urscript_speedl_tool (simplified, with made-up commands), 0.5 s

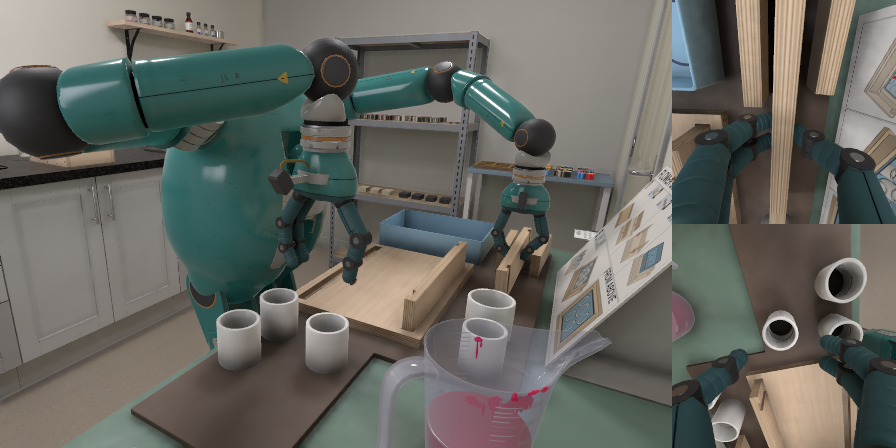R -12 204 510, -1 100 1, -78 -1 62, 71, tips 0 -45 145, 12 43 146, -12 43 146. L 385 292 818, 0 100 0, 86 0 -51, 11, tips 0 14 144, 12 -15 146, -12 -15 146. Base. Camera 1214, 1 28 96, 100 -3 0

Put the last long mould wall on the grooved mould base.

right: speedl(in_tool([0.000, 0.000, 0.000, 0.00, 0.00, 0.00]), a=5)
right: rq_move(111)
right: set_thumb([0.000, 0.000, 0.000])
right: set_index([0.000, 0.000, 0.000])
right: set_middle([0.000, 0.000, 0.000])
left: speedl(in_tool([-0.039, -0.059, -0.131, 0.00, 0.00, 0.00]), a=5)
left: rq_move(255)
left: set_thumb([0.000, 0.000, 0.000])
left: set_index([0.000, 0.000, 0.000])
left: set_middle([0.000, 0.000, 0.000])
set_base([0.000, 0.000, 0.000])
